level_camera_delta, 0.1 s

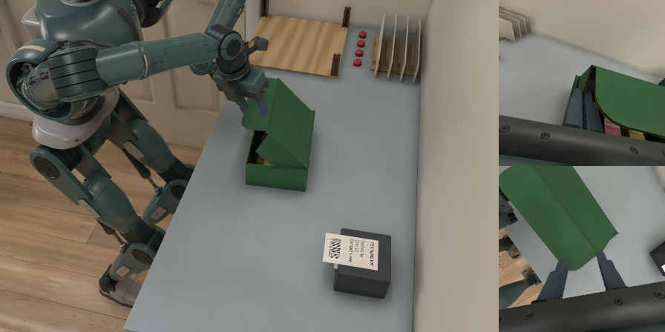R 11 765 911, 30 94 13, 82 -19 -54, 45. L 65 865 1096, 92 37 -13, -12 -5 -99, 2. Base. Camera 995, 0 72 69, 100 0 0

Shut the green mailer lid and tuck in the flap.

R517505543500469511500 L500500500499500500501 B500500500
